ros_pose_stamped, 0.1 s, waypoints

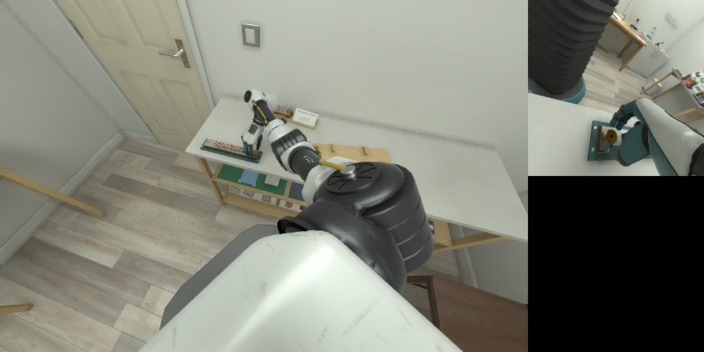R 472 -386 49, 0 0 -100, -12 99 0, 30, tips 15 24 125, 24 69 125, 6 70 125, -10 40 66, -21 39 59. Base. Head -43 58. Camera 45 -52 708, 38 -35 -85, -68 -73 0
pose: {position: {x: 0.4715, y: -0.3860, z: 0.0495}, orientation: {x: -0.062, y: 0.998, z: 0.002, w: 0.001}}
gripper: {position: 0.0305}
thumb: {thumb_x: 0.0147, thumb_y: 0.0238, thumb_z: 0.1247}
index: {index_x: 0.0240, index_y: 0.0689, index_z: 0.1250}
middle: {middle_x: 0.0065, middle_y: 0.0697, middle_z: 0.1254}
ring: {ring_x: -0.0100, ring_y: 0.0401, ring_z: 0.0660}
little: {little_x: -0.0213, little_y: 0.0391, little_z: 0.0595}
base: {forward: 0.0000, left: 0.0000, turn_left: 0.000}
head: {pan: -0.746, tilt: 1.018}

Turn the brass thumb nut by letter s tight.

pose: {position: {x: 0.4715, y: -0.3860, z: 0.0455}, orientation: {x: -0.066, y: 0.998, z: 0.002, w: 0.000}}
gripper: {position: 0.0250}
thumb: {thumb_x: 0.0147, thumb_y: 0.0288, thumb_z: 0.1247}
index: {index_x: 0.0240, index_y: 0.0669, index_z: 0.1260}
middle: {middle_x: 0.0065, middle_y: 0.0657, middle_z: 0.1254}
ring: {ring_x: -0.0100, ring_y: 0.0402, ring_z: 0.0652}
little: {little_x: -0.0211, little_y: 0.0390, little_z: 0.0595}
base: {forward: -0.0001, left: -0.0003, turn_left: 0.001}
head: {pan: -0.761, tilt: 1.014}
